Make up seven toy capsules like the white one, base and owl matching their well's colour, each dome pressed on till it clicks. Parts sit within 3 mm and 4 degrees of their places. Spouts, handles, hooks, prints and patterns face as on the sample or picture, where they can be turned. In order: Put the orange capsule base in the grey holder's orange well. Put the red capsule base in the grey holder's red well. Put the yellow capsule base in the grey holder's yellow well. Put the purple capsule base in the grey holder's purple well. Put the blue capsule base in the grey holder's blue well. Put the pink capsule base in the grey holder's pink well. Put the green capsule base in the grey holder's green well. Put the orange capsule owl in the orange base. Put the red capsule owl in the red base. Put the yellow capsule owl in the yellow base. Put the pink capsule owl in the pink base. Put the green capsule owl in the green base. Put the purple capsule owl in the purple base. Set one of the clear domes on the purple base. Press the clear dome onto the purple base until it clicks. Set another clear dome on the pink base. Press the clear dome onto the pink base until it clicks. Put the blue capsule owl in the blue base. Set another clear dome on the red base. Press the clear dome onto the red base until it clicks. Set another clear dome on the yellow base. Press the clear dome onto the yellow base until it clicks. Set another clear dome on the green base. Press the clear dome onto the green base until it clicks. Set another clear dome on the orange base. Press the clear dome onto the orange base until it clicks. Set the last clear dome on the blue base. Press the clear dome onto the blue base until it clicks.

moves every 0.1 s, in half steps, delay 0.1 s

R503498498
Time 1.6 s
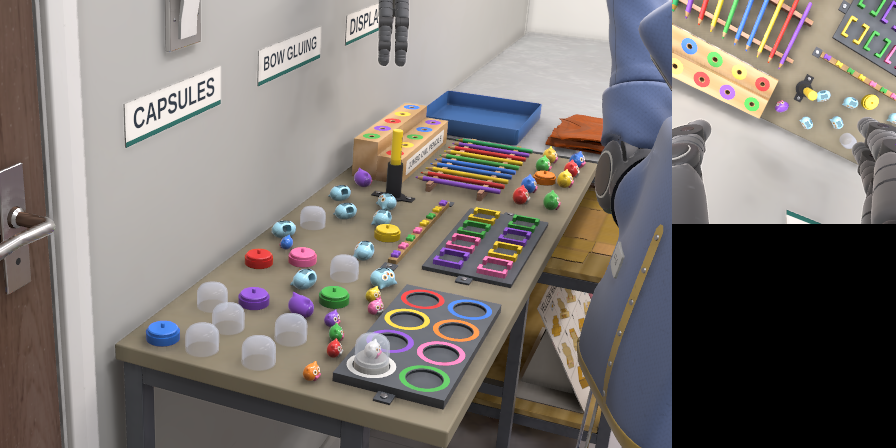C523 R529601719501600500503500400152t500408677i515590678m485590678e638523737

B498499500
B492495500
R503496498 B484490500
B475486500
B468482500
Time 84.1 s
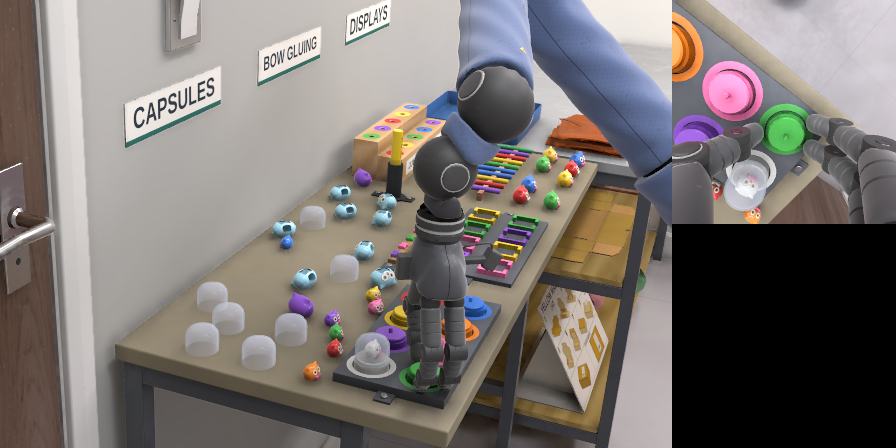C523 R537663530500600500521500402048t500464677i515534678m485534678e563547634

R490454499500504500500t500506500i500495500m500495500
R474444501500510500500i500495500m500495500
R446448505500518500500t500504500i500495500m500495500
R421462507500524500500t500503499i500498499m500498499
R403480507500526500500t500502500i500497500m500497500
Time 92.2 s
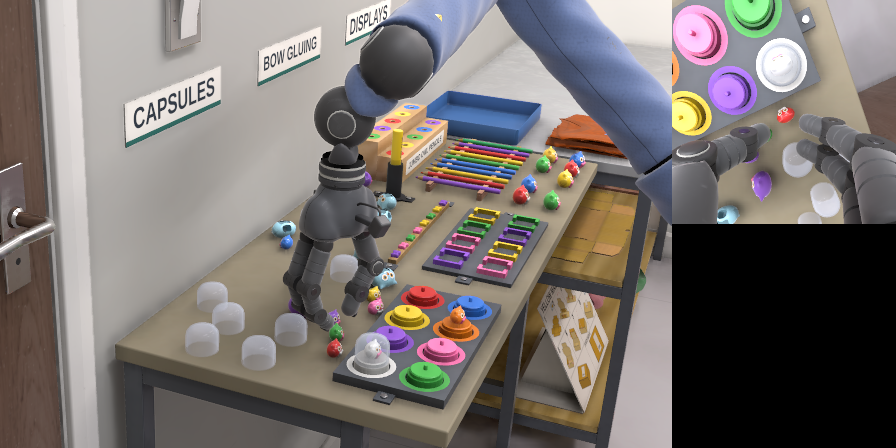C523 R507655549500600500421500439029t500473677i515525678m485525678e566547641

hold
hold
R503498501500500500500
R503500501
R503508501
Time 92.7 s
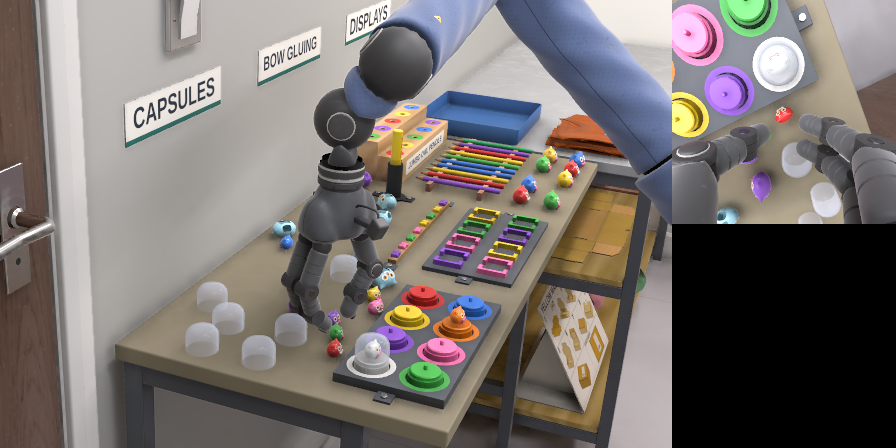C523 R507656549500600500421500439029t500473677i515525678m485525678e565548641

R503518501
R503528501
R503532501
R503530501
R503526501
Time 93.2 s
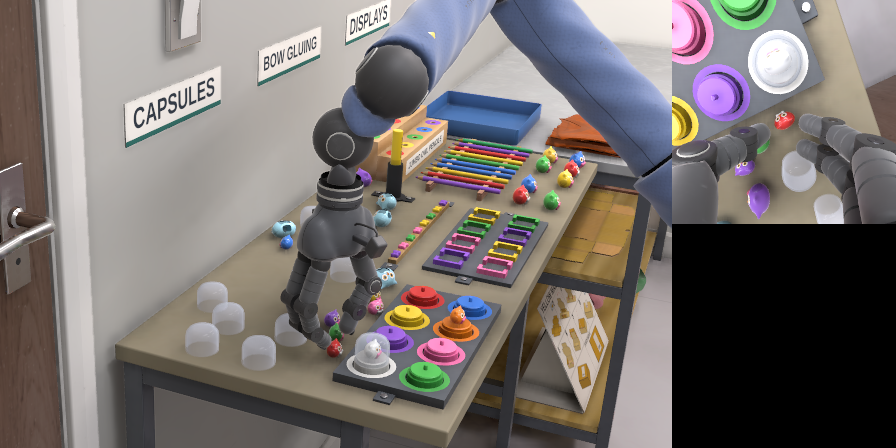C523 R507664549500600500421500439029t500473677i515525678m485525678e562551642

R503516501
R502506499t500505500i500496500m500496500
R502500499t500506500i500495500m500495500
R503500501t500506500m500495500
Rt500505500i500495500m500495500
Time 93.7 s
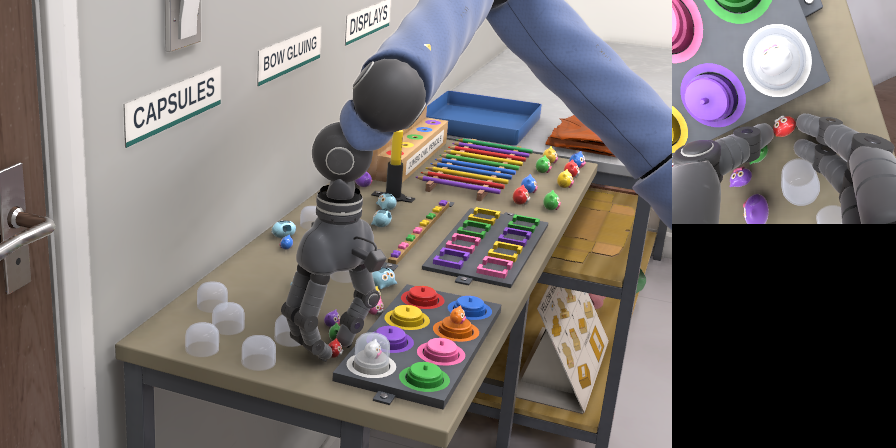C523 R507667549500600500421500439021t500478677i515522678m485522678e561553642

Rt500502499i500499500m500499500
Rt500503498i500498499m500499499
R502498499
R502496499t500504499i500495499m500498499
R503486501
